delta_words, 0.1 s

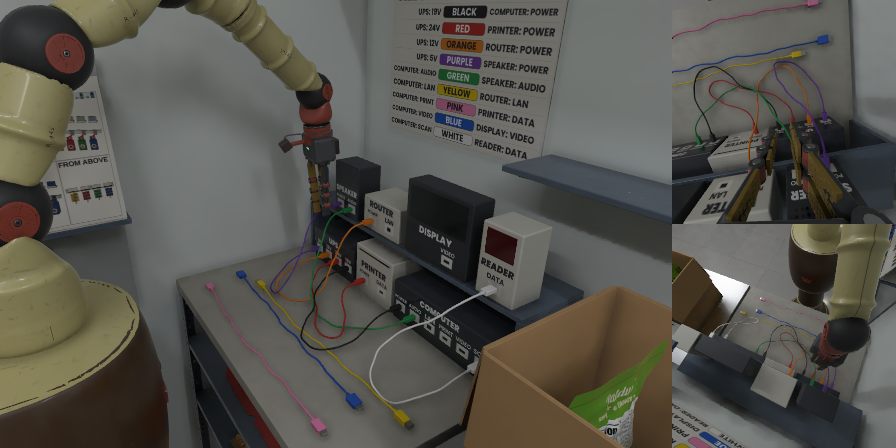R -29 441 1139, 7 100 3, -39 0 92, 21. Base. Camera 660, 0 40 92, 100 0 0

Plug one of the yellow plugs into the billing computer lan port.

R right 12 down 8 near 61 tipnear 1 cw 10 tipleft 1 B500500500
